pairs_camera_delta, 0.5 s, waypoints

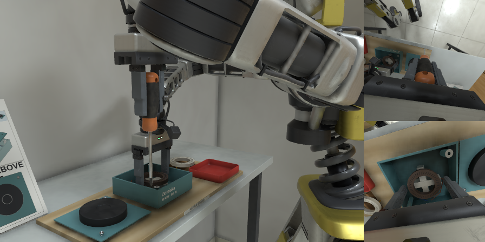R -76 145 853, -1 98 20, -56 16 -81, 94. L -57 -24 561, 0 98 19, -56 16 -81, 33. Base. Camera 368, 0 -98 -19

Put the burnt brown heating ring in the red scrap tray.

R: position x=+0 y=-5 z=-1 grip=-30 | L: position x=+0 y=+0 z=+0 grip=-10 | base forward=+0 left=+0 turn_left=+0.0
